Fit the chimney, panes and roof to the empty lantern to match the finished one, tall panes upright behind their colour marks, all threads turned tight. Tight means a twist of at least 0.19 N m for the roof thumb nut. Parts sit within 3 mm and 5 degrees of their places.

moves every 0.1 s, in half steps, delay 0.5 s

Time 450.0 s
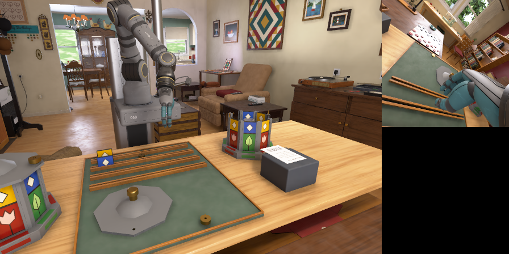C518 R482557427500600497497497400018t513524604i518555606m504555605e436462496

R361540510502470499500
R378534516503474501500
R398532516503478501500
R423534512503484501500
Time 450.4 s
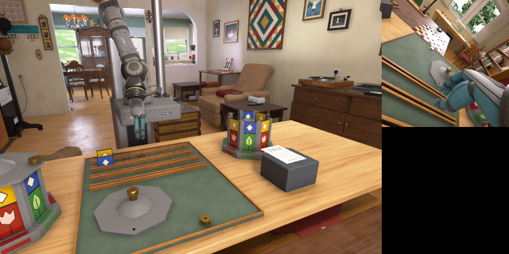C518 R460564420500600499516499401018t513524604i518555606m504555605e427463496

R449538510
R471538504
R487532502500498500500
R496522500
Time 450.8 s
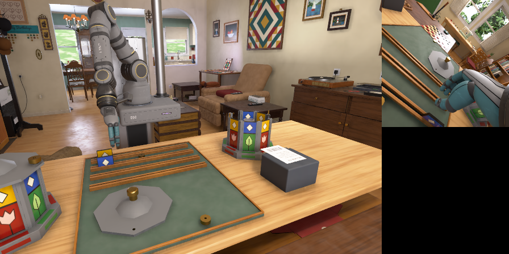C518 R439570421500600500531500405018t513524604i518555606m504555605e417466497

hold
hold
hold
hold
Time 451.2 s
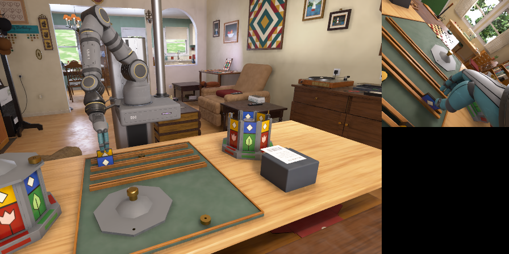C518 R431576423500600501536501407018t513524604i518555606m504555605e410469496

hold
hold
R502500499
R504500500
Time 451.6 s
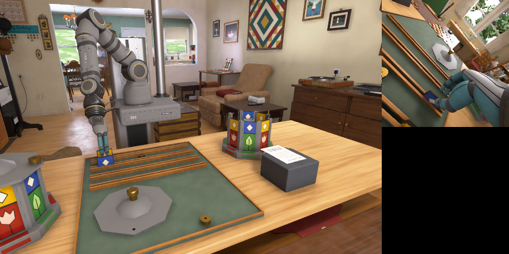C518 R431578423500600500537500407018t513524604i518555606m504555605e405472496

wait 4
R499506498
R497514499t500503500i500496500m500497500
R497524499t500505500i500493500m500495500
R495532498t500505500m500495500
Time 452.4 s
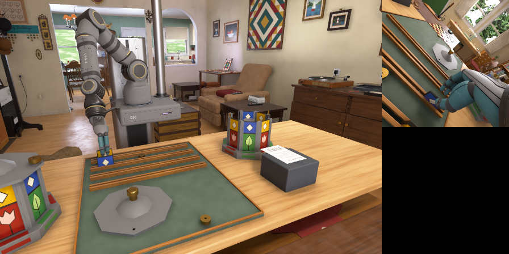C518 R431578423500600500537500407018t513524604i518555606m504555605e405472496

R496532497t500505500i500493500m500495500
R496526497t500504500i500493500m500495500
R499516498497500499500t500504500i500493499m500495500
R499508498t500505500i500496499m500494500
Rt500502500i499496499m500499500
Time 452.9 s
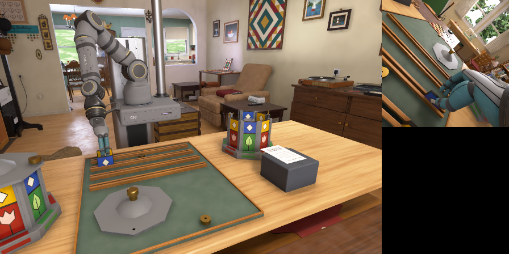C518 R431580423500600501537501407014t513526604i518552606m504553605e403474495

R500502500500500500500t501507498i499494498m500499499
R500502500t501511496i499491497m500498498
Rt501514495i499490496m500497498
Rt501513495
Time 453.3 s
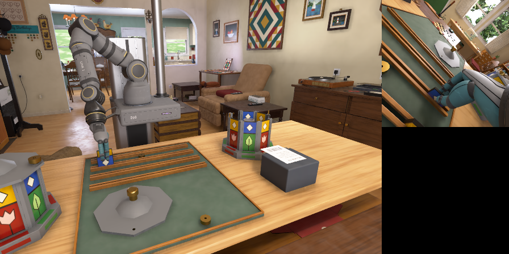C518 R431584422500600500537500407003t513530605i518545606m504547606e396480495

hold
hold
R500492500
R500482500
R500462500
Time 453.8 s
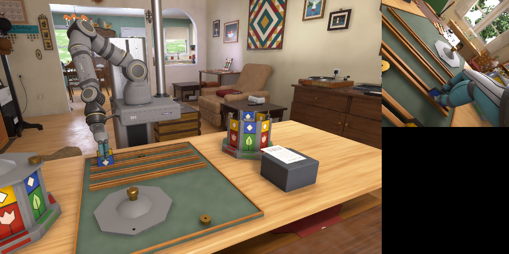C518 R431584422500600500537500407000t513532605i518544606m504545605e395481495

R503444501
R511424499500498500500
R528412497500494500500
R554414495500488500500
R579426496500484500500
